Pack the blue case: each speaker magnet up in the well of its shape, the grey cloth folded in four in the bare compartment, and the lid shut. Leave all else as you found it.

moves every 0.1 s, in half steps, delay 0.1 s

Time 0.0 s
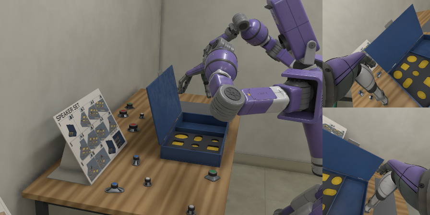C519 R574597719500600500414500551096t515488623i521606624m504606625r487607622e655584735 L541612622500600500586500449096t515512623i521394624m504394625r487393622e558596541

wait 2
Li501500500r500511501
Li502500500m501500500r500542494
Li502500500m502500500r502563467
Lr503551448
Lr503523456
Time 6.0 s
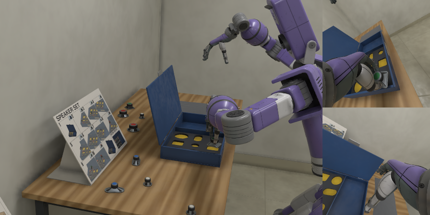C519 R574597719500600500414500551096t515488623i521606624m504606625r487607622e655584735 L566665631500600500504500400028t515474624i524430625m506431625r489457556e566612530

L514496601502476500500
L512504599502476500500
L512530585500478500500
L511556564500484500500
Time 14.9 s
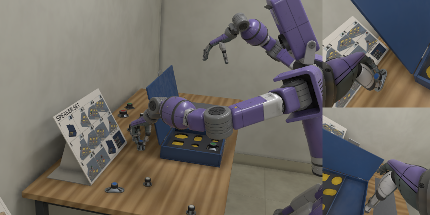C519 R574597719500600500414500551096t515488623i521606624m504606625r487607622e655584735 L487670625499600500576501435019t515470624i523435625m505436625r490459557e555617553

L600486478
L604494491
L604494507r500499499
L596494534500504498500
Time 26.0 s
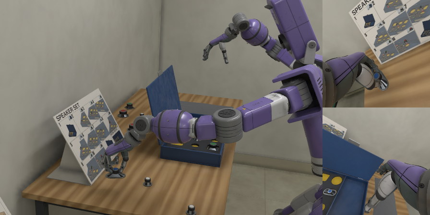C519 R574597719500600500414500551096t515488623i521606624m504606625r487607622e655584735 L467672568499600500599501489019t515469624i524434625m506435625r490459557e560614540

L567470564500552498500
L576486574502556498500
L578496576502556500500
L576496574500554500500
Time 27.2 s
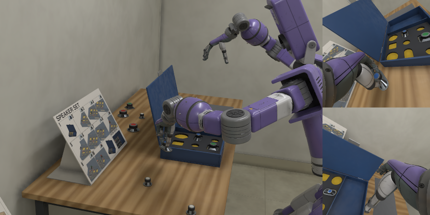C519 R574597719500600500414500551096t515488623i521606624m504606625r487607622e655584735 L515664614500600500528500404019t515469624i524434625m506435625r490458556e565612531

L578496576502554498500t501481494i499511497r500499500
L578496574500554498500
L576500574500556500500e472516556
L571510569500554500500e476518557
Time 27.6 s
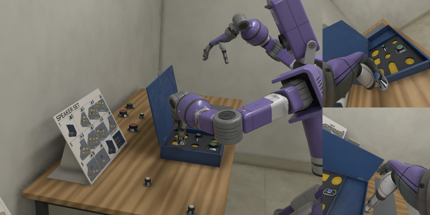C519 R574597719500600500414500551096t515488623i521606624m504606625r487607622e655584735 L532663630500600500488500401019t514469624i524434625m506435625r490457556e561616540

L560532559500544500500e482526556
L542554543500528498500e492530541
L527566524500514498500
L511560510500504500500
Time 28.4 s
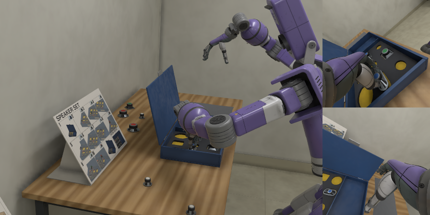C519 R574597719500600500414500551096t515488623i521606624m504606625r487607622e655584735 L544680642500600500460500408019t514469624i524435625m506435625r490457556e558625553

L498500500
hold
hold
hold
L500502498500498500500
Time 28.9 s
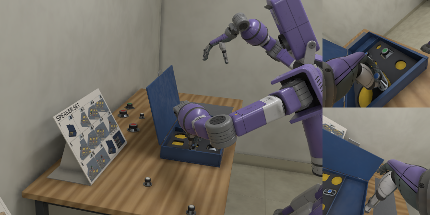C519 R574597719500600500414500551096t515488623i521606624m504606625r487607622e655584735 L544680642500600500460500408019t514469624i524435625m506435625r490457556e558625553

L500506498500494500500
L500510498500492500500
L500510500500494500500
L500512500500496500500
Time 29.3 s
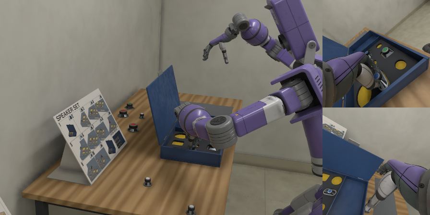C519 R574597719500600500414500551096t515488623i521606624m504606625r487607622e655584735 L544681641500600500464500407019t514469624i524435625m506435625r490457556e558625552

L502512500
L502512500t503481494
L500510500
L500508500
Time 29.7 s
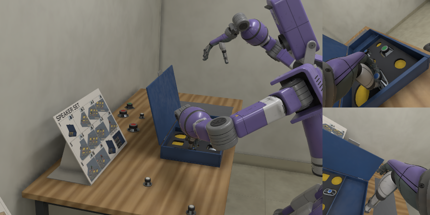C519 R574597719500600500414500551096t515488623i521606624m504606625r487607622e655584735 L544684641500600500465500406019t514469624i524435625m506435625r490457556e559626552

hold
Lt501490497i499506498m500505498
Lt499500500i500500501m500500501
Lt500501500i500499500m500499500
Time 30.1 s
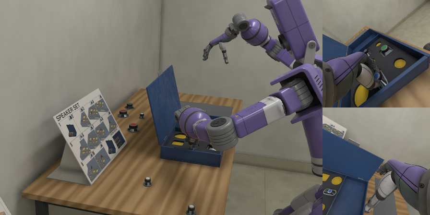C519 R574597719500600500414500551096t515488623i521606624m504606625r487607622e655584735 L544685641500600500465500406019t514469624i524434625m506435625r490457556e559627552

Lt500501500i500498500m500498500
Lt500501499i500498499m500498499
Lt500502500i500497500m500497500
hold
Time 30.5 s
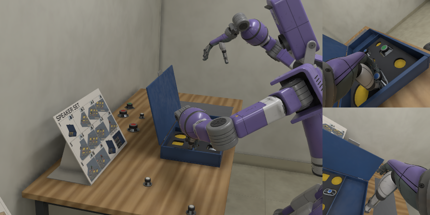C519 R574597719500600500414500551096t515488623i521606624m504606625r487607622e655584735 L544685641500600500465500406024t514472624i524432625m506433625r490457556e559627552

Lt501503500i499500500m500499500r500501502
Lr500502506
Lr500503507
Lr500502506
Lr500501504
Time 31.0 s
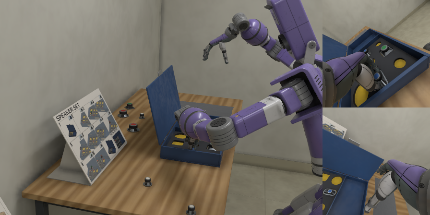C519 R574597719500600500414500551096t515488623i521606624m504606625r487607622e655584735 L544684641500600500465500406028t514475624i524431625m506431625r490459561e559627552

Lr500500503
L500488500m501500500
L500462500
L498436498
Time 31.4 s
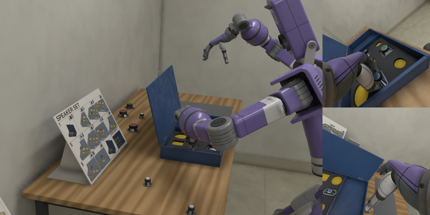C519 R574597719500600500414500551096t515488623i521606624m504606625r487607622e655584735 L544684641500600500465500406028t515475624i524431625m506431625r490460565e559627552

L497418495
L486418482500496500500t500504500i500496500m500496500
L469432461500486500500e503460464
L452452440500478498500e511462451
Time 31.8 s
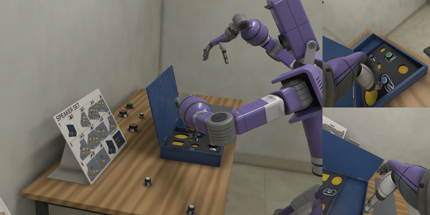C519 R574597719500600500414500551096t515488623i521606624m504606625r487607622e655584735 L543668640499600500466500406030t514476624i524431625m507430625r490460566e557621549

L442480427500474498500
L439500420500474500500
L435506418500472500500
L437508418500472500500
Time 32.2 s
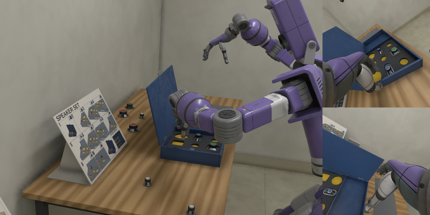C519 R574597719500600500414500551096t515488623i521606624m504606625r487607622e655584735 L531662625500600500483500401036t514479624i524427625m507427625r490460566e561615538

L437506418500472500500
L437506420498474500500
L435506418498472500500
L437508418500472500500
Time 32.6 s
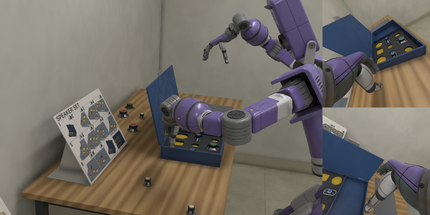C519 R574597719500600500414500551096t515488623i521606624m504606625r487607622e655584735 L518664608500600500503500400036t514479624i524427625m507427625r490460566e566612530

L439510420500472502500e511486483
L441520423500472502500
L444534427500472500500
L454544441498474500500
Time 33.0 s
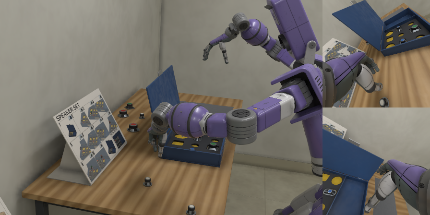C519 R574597719500600500414500551096t515488623i521606624m504606625r487607622e655584735 L504666590500600501524501403036t514479624i524427625m507427625r490460566e568610527

L466544457498480502500
L480538473500486502500
L488524486500492500500
L493512493500496500500
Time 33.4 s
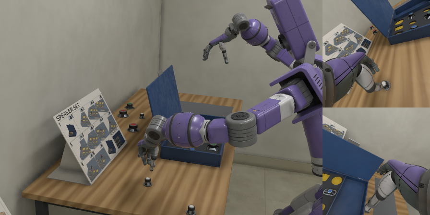C519 R574597719500600500414500551096t515488623i521606624m504606625r487607622e655584735 L497675580500600500539500408036t514479624i524427625m507427625r490460566e569612527

hold
hold
hold
L500526500
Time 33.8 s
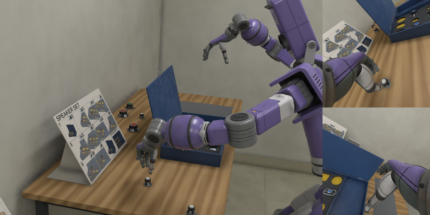C519 R574597719500600500414500551096t515488623i521606624m504606625r487607622e655584735 L496677579500600500541500409036t514479624i524427625m507427625r490460566e568613528

L500552500
L502558500
L500544500t501497500i500502500m500502500
L500530500t501492500i500508500m500508500
